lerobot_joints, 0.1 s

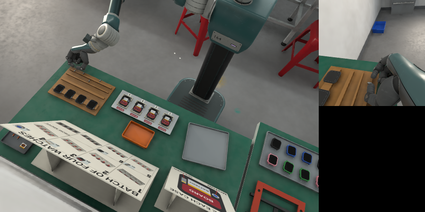R joints 108 87 -123 111 -148 65 -33, 530 -490 18, 65 6 -76, 3 -100 -6, 4, tips 17 34 107, 19 61 108, 6 43 74, -10 40 66, -22 39 59. Torso joints 553. Base. Camera 892 92 827, -45 -19 -87, -53 85 9
{"j1.pos": 107.6, "j2.pos": 86.9, "j3.pos": -123.2, "j4.pos": 110.9, "j5.pos": -148.0, "j6.pos": 65.1, "j7.pos": -33.1, "grip.pos": 4, "thumb_x.pos": 17.3, "thumb_y.pos": 33.5, "thumb_z.pos": 106.5, "index_x.pos": 18.6, "index_y.pos": 61.1, "index_z.pos": 108.4, "middle_x.pos": 6.2, "middle_y.pos": 43.3, "middle_z.pos": 74.0, "ring_x.pos": -9.8, "ring_y.pos": 40.4, "ring_z.pos": 65.7, "little_x.pos": -21.7, "little_y.pos": 39.3, "little_z.pos": 59.1, "t1.pos": 553.0, "forward.pos": 0.0, "left.pos": 0.0, "turn_left.pos": 0.0}

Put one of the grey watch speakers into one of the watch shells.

{"j1.pos": 107.0, "j2.pos": 86.6, "j3.pos": -123.4, "j4.pos": 110.1, "j5.pos": -148.4, "j6.pos": 64.3, "j7.pos": -32.5, "grip.pos": 4, "thumb_x.pos": 17.3, "thumb_y.pos": 32.9, "thumb_z.pos": 106.6, "index_x.pos": 18.5, "index_y.pos": 61.1, "index_z.pos": 108.3, "middle_x.pos": 6.2, "middle_y.pos": 43.4, "middle_z.pos": 73.5, "ring_x.pos": -9.8, "ring_y.pos": 40.4, "ring_z.pos": 65.9, "little_x.pos": -21.1, "little_y.pos": 39.0, "little_z.pos": 58.5, "t1.pos": 553.0, "forward.pos": 0.0, "left.pos": 0.1, "turn_left.pos": 0.0}
